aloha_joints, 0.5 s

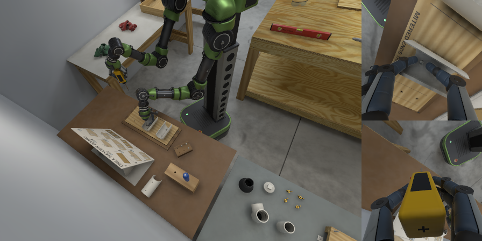R joints -13 28 114 -23 -107 -158, 586 -150 1094, -1 0 -100, -92 39 1, 35, tips 0 -26 144, 12 26 146, -12 27 146. L joints -15 13 99 -33 -97 -121, 550 147 892, -6 -5 -100, 60 80 -8, 52, tips 0 17 145, 12 -16 147, -12 -90 138. Torso joints 642. Base. Camera 565 839 1907, -16 -49 -86, -87 49 -11
[-0.262, 0.233, 1.723, -0.577, -1.686, -2.110, 0.42, 0.000, 0.017, 0.145, 0.012, -0.016, 0.147, -0.012, -0.090, 0.138, -0.220, 0.494, 1.987, -0.401, -1.867, -2.761, 0.28, 0.000, -0.026, 0.144, 0.012, 0.026, 0.146, -0.012, 0.027, 0.146, 0.642, 0.000, 0.000, 0.000]

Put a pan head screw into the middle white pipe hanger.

[-0.261, 0.232, 1.722, -0.576, -1.685, -2.109, 0.39, 0.000, 0.014, 0.146, 0.012, -0.016, 0.146, -0.012, -0.089, 0.139, -0.221, 0.496, 1.987, -0.401, -1.870, -2.762, 0.16, 0.000, 0.006, 0.131, 0.012, -0.004, 0.132, -0.012, 0.000, 0.137, 0.642, 0.000, 0.000, 0.000]
